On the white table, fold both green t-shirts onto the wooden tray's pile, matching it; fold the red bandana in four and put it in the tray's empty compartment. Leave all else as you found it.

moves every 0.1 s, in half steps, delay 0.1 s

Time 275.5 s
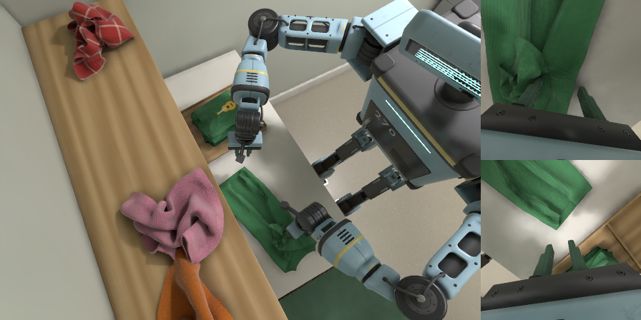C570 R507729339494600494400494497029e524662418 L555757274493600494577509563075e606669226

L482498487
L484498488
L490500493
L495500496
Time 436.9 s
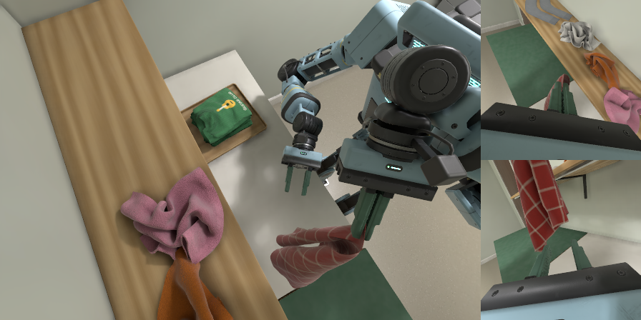C570 R545691293477510403403499523038e557716417 L547598255487567427403507524002e619583259

R499508488484510515500e616572460
R498506486480514519500e622562456
R496510485477514520500e613548458
R497504483477514520500e591532461
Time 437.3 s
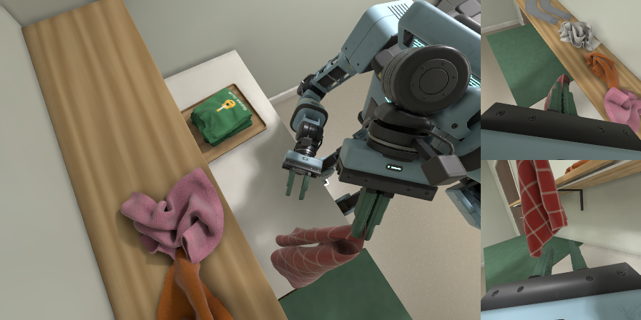C570 R545693290470495405405491530030e578729410 L548598255487567427403507524002e619583259

R498500481479514521500e572520461
R499500478479514521500e558514461
R502500472480514519500
R503498466484510515500
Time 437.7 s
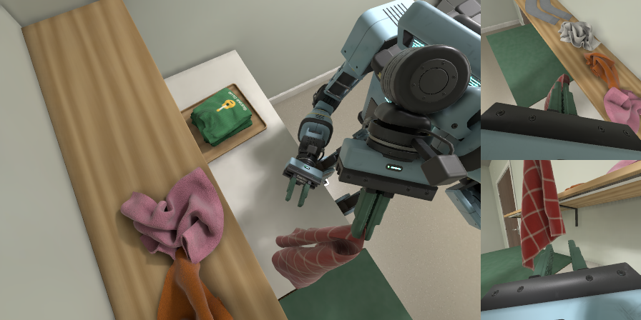C570 R544693286463475410411483541030e594734401 L548598255487567427403507524002e619583259

R503494461489506508500
R503494461
R504496469
R503496479
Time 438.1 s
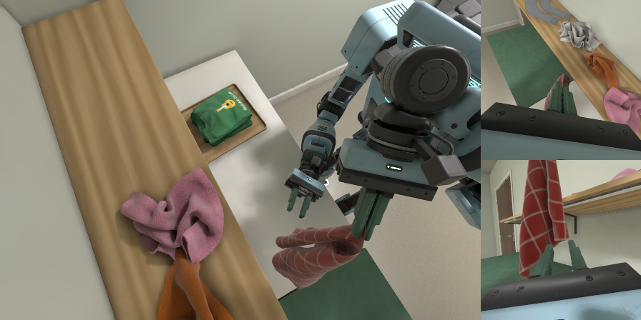C570 R545692278462467414413481546030e598735392 L547598255487567427403507524002e619583259

hold
R499498497
hold
R500500500
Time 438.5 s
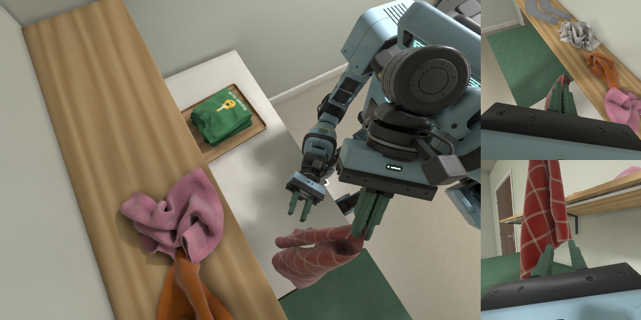C570 R545692276462467414413481546030e598735389 L547598255487567427403507524002e619583259

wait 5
R497496492
R493492481
R490488473
R489490473e497494468
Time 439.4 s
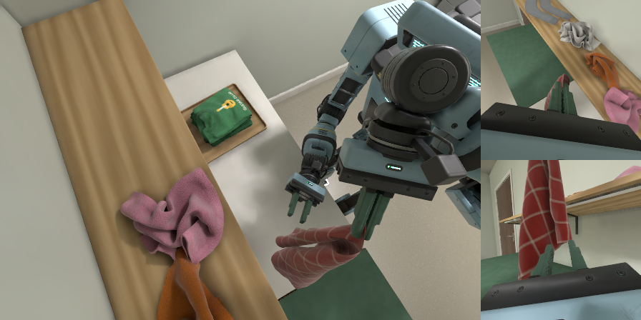C570 R545691274462467414413481546030e597734387 L548597255487567427403507524002e619583259

R490488475e499494469
R492490479e498496475
R494492484e498498481
R496494489e500498487
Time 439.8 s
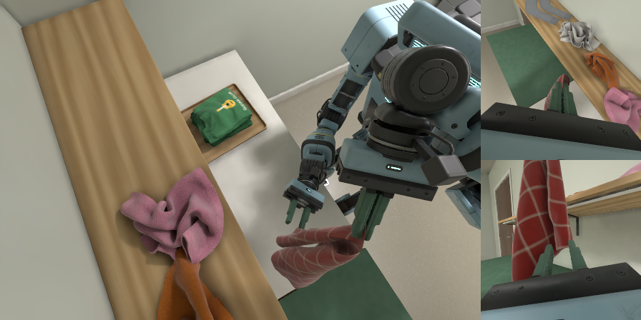C570 R543689269462467414413481546030e596733381 L547598255487567427403507524002e619583259

R498498495e501498494
hold
hold
hold
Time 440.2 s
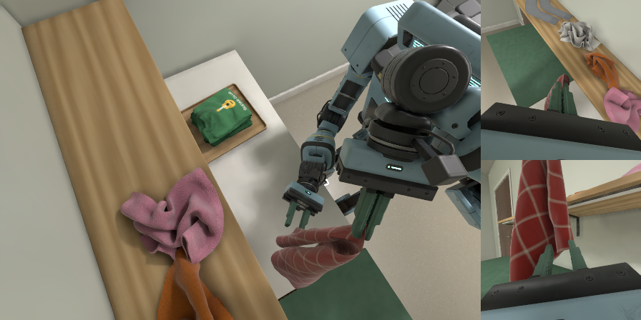C570 R542688267462467414413481546030e596733379 L548598255487567427403507524002e619583259

R500500500500500500491
hold
R500500500500500500491
R500500500500500500491
hold
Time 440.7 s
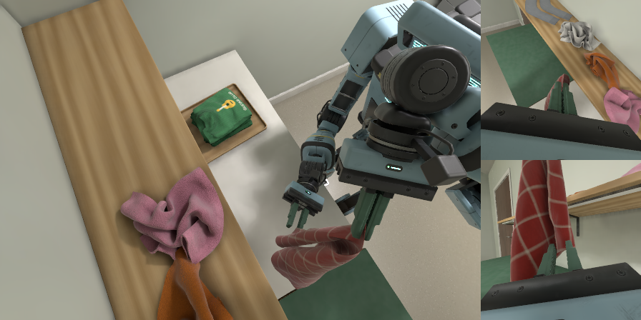C570 R542688267462467414413481546020e596733379 L547598255487567427403507524002e619583259

R500500500500500500495
hold
R500500500500500500497
hold
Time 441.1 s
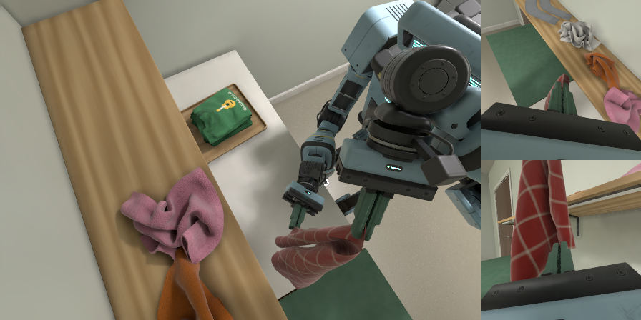C570 R542688267462467414413481546004e596733379 L547598255487567427403507524002e619583259

hold
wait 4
R492494516504496495500 L505504498506498501500
R484486534510492489500e498502514 L511508496515494501500
R479480550514486484500e500502513 L515512496522492501500
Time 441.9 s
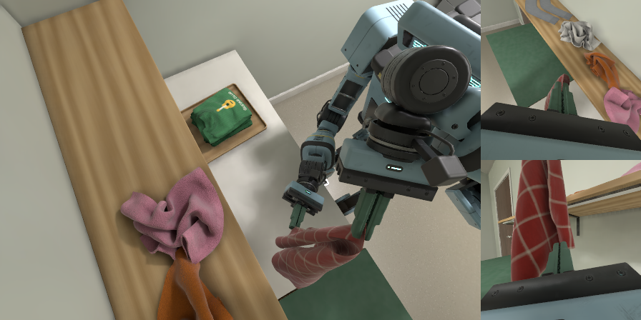C570 R541687268462469413413481545002e596733380 L548598255487568428403506523002e619583258

R479476559516482481500e494502513 L518516495523492502500
R480474561518482480500e474500517 L520518494526490501500
R482472562519482478500 L521520497528490502500
R482472562519482478500 L522522499528490502500e516506470
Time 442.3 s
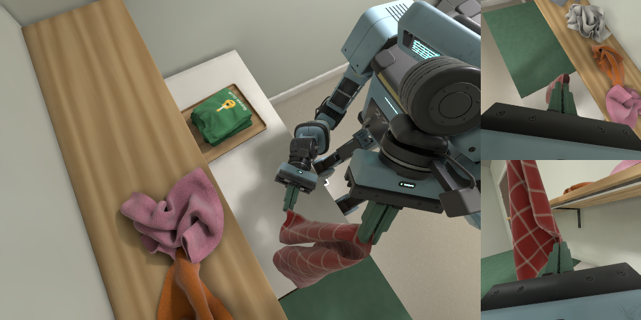C570 R537683280469484406406489533002e594733383 L552601254490579440402501518002e621584253

R483470565520480481500e415484540 L524526500530488501500e517506468
R487470565523480484500e400474548 L523526502530488501500
R488470563526478486500e399464545 L523528502530488501500
R492472565527478490500 L525532503531486499500
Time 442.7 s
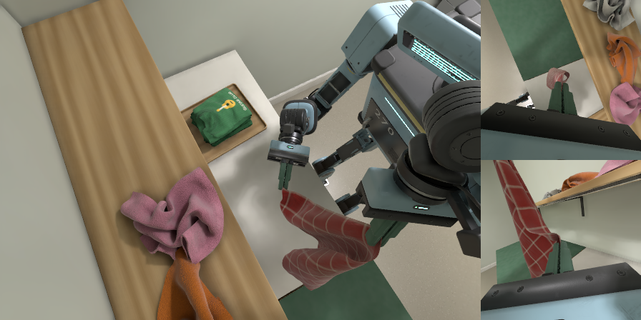C570 R534676294482502402402499518002e577730391 L556606254492590458401496510002e624586246

R496468565527478495500 L527534504529486498500
R501470564528478498500 L527538504529486498500
R502472563529478498500 L526538506527486499500
R502474561529478500500 L526540506527486499500
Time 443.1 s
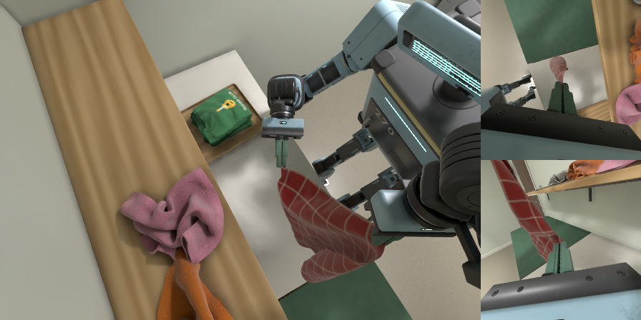C570 R533670308497523403400502503002e558720400 L562614255496597478400496499002e628590236

R505474560530480503500 L527540508527486499500
R508476554529480505500 L527540508524486500500
R509476551528480506500 L526540510524486500500
R513476548530480507500 L525540512524486500500e524536458
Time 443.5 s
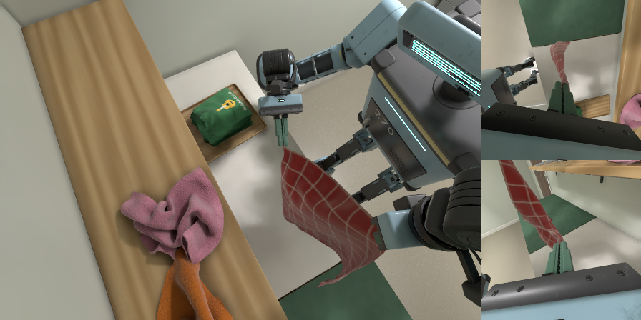C570 R534665321510544411401501489002e544707407 L567623256497600496401497488002e634595227

R515478544532482508500e452428517 L525540512522488501500e520542457
R516478541531484510500e458420529 L525540512519488502500e523540460
R518478542531486510500e463416536 L527538513519486502500
R520480542531486510500e469416534 L529540514519486502500e530540463
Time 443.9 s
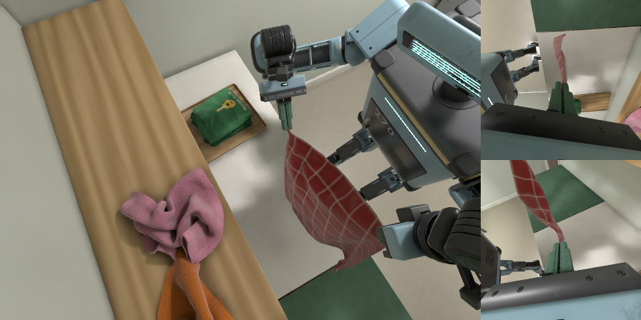C570 R537660331518563425403499476002e534691412 L573632259495599512402498478002e639603218

R522480542531486510500e473416529 L531544514516486503500e529548463
R525480541531488510500e478418523 L531544514515486505500
R525480541531488510500e482420516 L531544514515486505500
R529480538531488510500e485420508 L532542517516486503500
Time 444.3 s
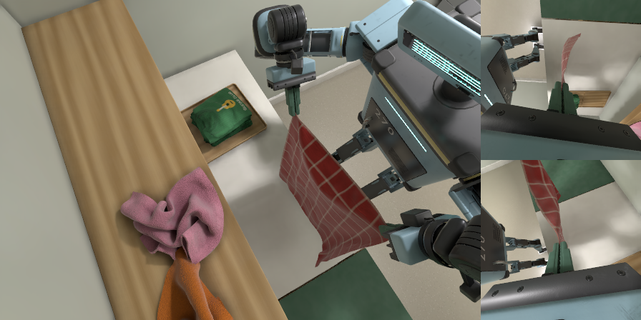C570 R541656340519580443406498467002e528673418 L579641262491597523405499468002e646612210

R530480534531488510500e489424504 L532542517516488503500
R525484527524490509500e493440501 L526534515512490503500
R517490517517492506500e496460503 L517524510508492502500
R507498508e498482499 L508512506504496500500
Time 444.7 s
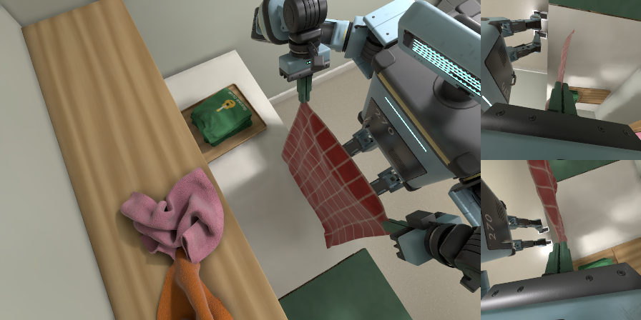C570 R547651347516591462409499459002e526658420 L586650266485593532409500459002e654619206

hold
hold
hold
hold
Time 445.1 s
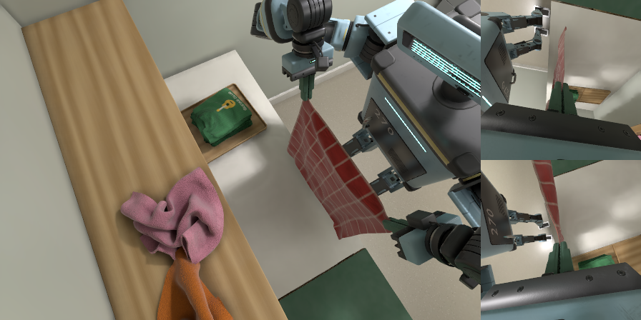C570 R548651349516593466409500458002e526655420 L587651267485593534409501458002e656621205

R502500501
hold
hold
hold
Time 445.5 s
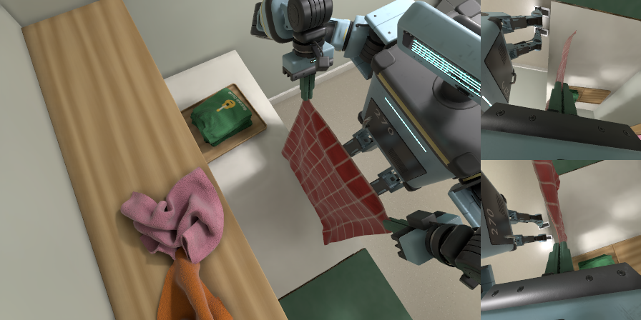C570 R548651349516593466409500458002e526655420 L587651267485593534409500458002e656621205

hold
hold
hold
hold
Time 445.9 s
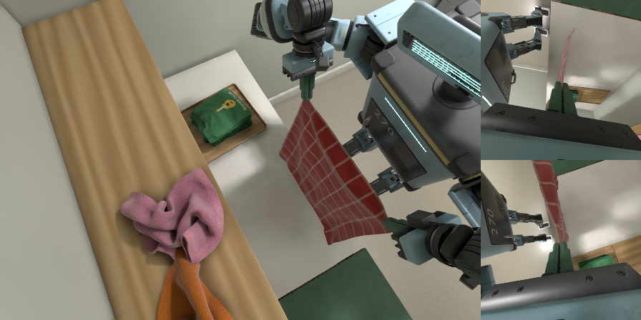C570 R548651349516593466409500458002e526655420 L587651267485593534409500458002e656621205

hold
hold
hold
hold
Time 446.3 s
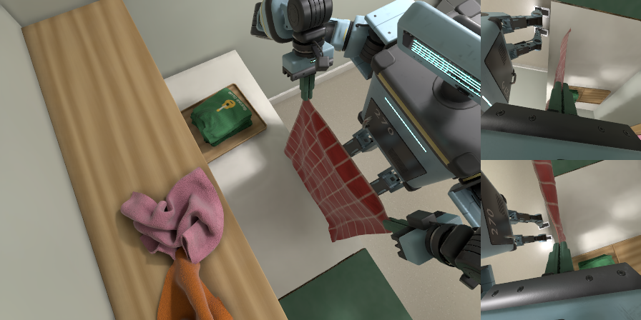C570 R548651349516593466409500458002e526655420 L587651267485593534409500458002e656621205

hold
hold
hold
hold
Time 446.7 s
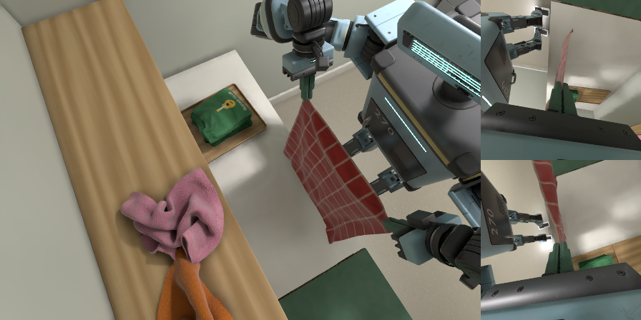C570 R548651349516593466409500458002e526655420 L587651267485593534409500458002e656621205

hold
hold
hold
hold
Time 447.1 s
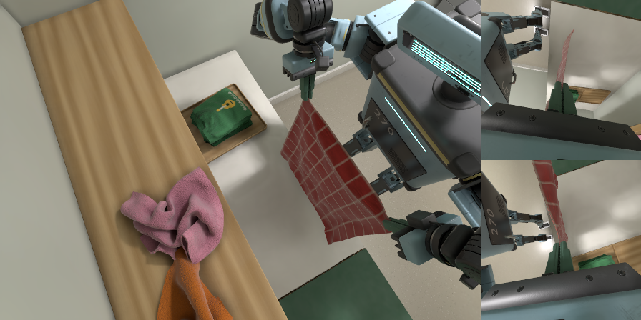C570 R548651349516593466409500458002e526655420 L587651267485593534409500458002e656621205

hold
hold
hold
hold
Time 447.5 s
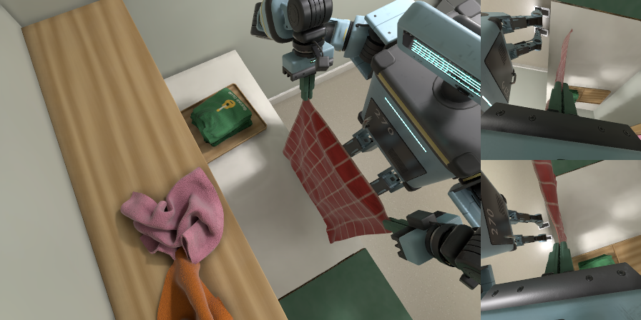C570 R548651349516593466409500458002e526655420 L587651267485593534409500458002e656621205

R498512499499500502500e504498515 L499514497499500502500
R496526498e510496531 L498528495498500504500
R495536497498500504500e513498539 L494538493498500504500
R488542497497500505500e513502537 L488542492497500505500
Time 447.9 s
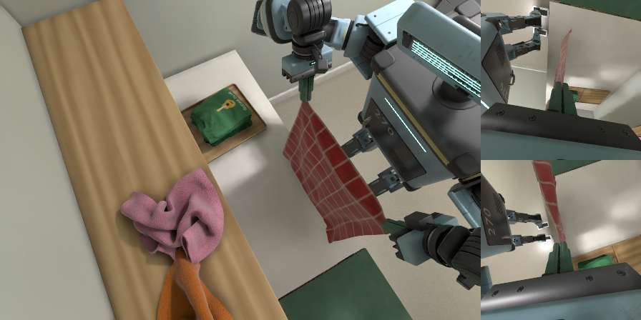C570 R548654348515593466409499458002e527655423 L586654266484593534409499458002e656622205

R481546493497500505500e511514527 L481546489497500505500
R476542491497500505500 L476542486497500505500
R468536487497500505500 L470536484497500505500
R465534486498500504500 L466534482497498505500
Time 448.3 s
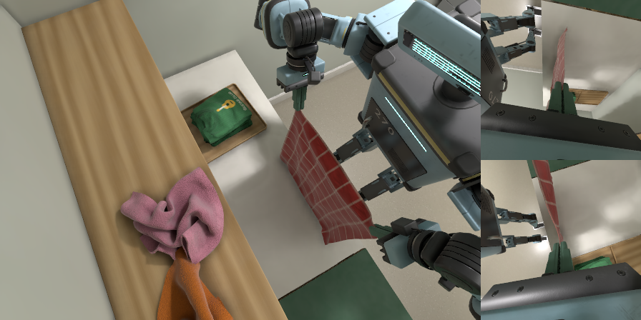C570 R544663347512593464409495458002e529657429 L583663264480593532409495458002e656625204

R464530483497500505500 L464532483497498505500
R462530482497500505500 L464530483497500505500
R464532483497500505500 L464530483497500505500
R466534484497500505500 L464532483
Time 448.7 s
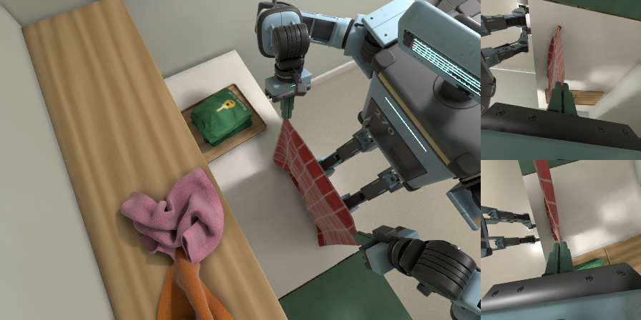C570 R538669344509592463410492458002e530662429 L576670261478592531410492458002e653628203

R466534484497500505500 L466534484497500505500
R464534483497500505500 L466534484497500505500
R466532484497500505500 L466534484497500505500
R465532486497500505500 L466534484497498505500
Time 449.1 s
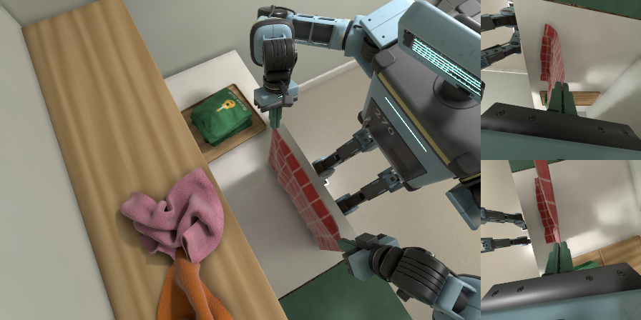C570 R529677340506592461410488458002e530666428 L568678257474592529410488459002e649630203

R466534484497500505500 L466534484497498505500
R466534484497500505500 L466534484497500505500
R466534484497500505500 L466534484499500506500
R466534484497500505500 L466534484499500506500e484506501
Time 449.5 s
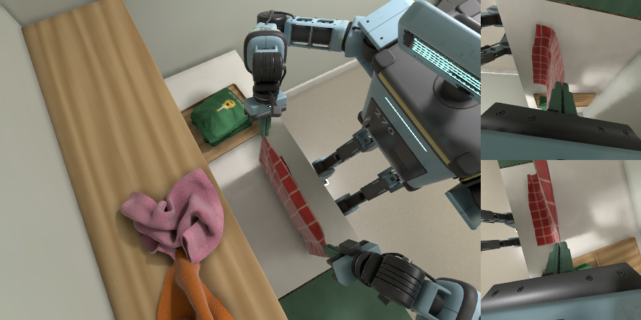C570 R522685337503592460411484458002e530669427 L560685253471592528410484459002e644633203

R467534485497500505500 L467534485497500505500
R467534485497502505500 L467532485497500505500
R467534485497502505500 L467534485497498505500
R466536484497500505500 L466536484497498505500
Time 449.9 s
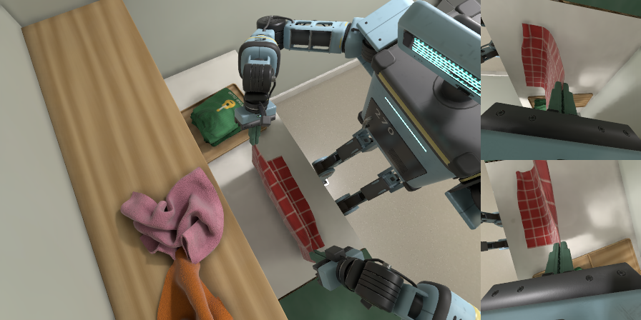C570 R514692333499591458411480458002e531673425 L553692250468591527411480459002e640635203

R466534484497500505500 L466536484497500505500
R467534485497500505500 L466534484497500505500
R467534485497500505500 L467534485497500505500
R467536485 L467534485
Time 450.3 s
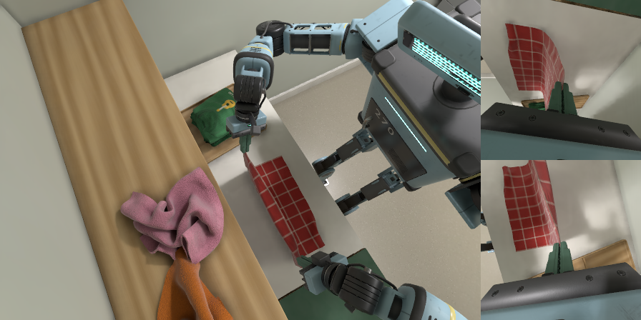C570 R507700330496590457412477459002e531676423 L546700246464590525412476459002e635638204

R467536485498500504500 L467534485498500504500
R466536484497500505500 L467536485497498505500
R467534486497500505500 L467536486497500505500
R469534486497500505500 L467534485497500505500
